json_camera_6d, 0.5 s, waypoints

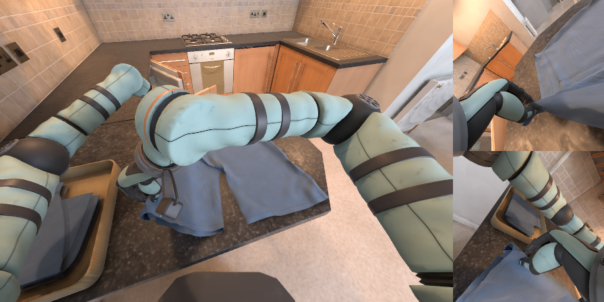R -150 92 302, 0 68 73, -99 -8 7, 0, tips 14 35 103, 18 47 105, 4 48 105. L -211 -132 615, 0 69 73, -73 49 -47, 0, tips 13 -36 103, 17 -48 105, 5 -46 104. Base. Head 0 39. Camera 1363, 0 -69 -73
{"right": {"position": [-0.150, 0.092, 0.302], "rotation": [-0.107, 0.729, -0.677, -0.994, -0.080, 0.072], "gripper": 0.000, "thumb": [0.014, 0.035, 0.103], "index": [0.018, 0.047, 0.105], "middle": [0.004, 0.048, 0.105]}, "left": {"position": [-0.211, -0.132, 0.615], "rotation": [0.679, 0.534, -0.504, -0.734, 0.494, -0.465], "gripper": 0.000, "thumb": [0.013, -0.036, 0.103], "index": [0.017, -0.048, 0.105], "middle": [0.005, -0.046, 0.104]}, "base": [0.000, 0.000, 0.000], "head": [0.002, 0.680]}

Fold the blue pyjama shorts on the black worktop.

{"right": {"position": [-0.105, 0.054, 0.285], "rotation": [-0.107, 0.728, -0.677, -0.994, -0.076, 0.075], "gripper": 0.000, "thumb": [0.017, 0.066, 0.084], "index": [0.016, 0.025, 0.093], "middle": [0.004, 0.035, 0.099]}, "left": {"position": [-0.184, -0.152, 0.606], "rotation": [0.679, 0.534, -0.504, -0.734, 0.495, -0.465], "gripper": 0.000, "thumb": [0.018, -0.068, 0.083], "index": [0.017, -0.024, 0.092], "middle": [0.004, -0.037, 0.099]}, "base": [0.000, 0.000, -0.001], "head": [0.002, 0.680]}
